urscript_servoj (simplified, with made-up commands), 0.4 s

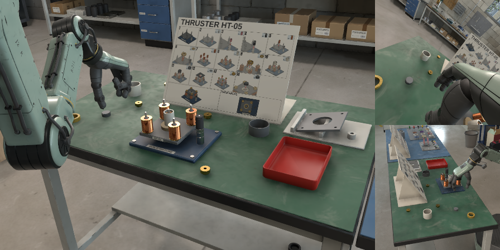R joints -45 6 112 -19 -85 28, 478 329 107, 1 0 -100, 97 23 1, 66, tips 20 13 149, 31 99 150, 8 99 150, -13 48 79. Torso joints 718. Base. Camera -88 -589 565, 61 64 -47, 71 -71 -5
servoj([-0.7866, 0.1005, 1.9532, -0.3295, -1.4834, 0.4818])
rq_move(108)
set_thumb([0.020, 0.013, 0.149])
set_index([0.031, 0.099, 0.150])
set_middle([0.008, 0.099, 0.150])
set_ring([-0.013, 0.048, 0.079])
set_torso([0.718])
set_base([0.000, 0.000, 0.0000])

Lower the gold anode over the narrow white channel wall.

servoj([-0.9865, 0.2048, 1.7554, -0.4157, -1.4550, 0.6758])
rq_move(107)
set_thumb([0.019, 0.013, 0.149])
set_index([0.031, 0.098, 0.150])
set_middle([0.008, 0.098, 0.150])
set_ring([-0.013, 0.048, 0.080])
set_base([0.000, 0.000, 0.0003])
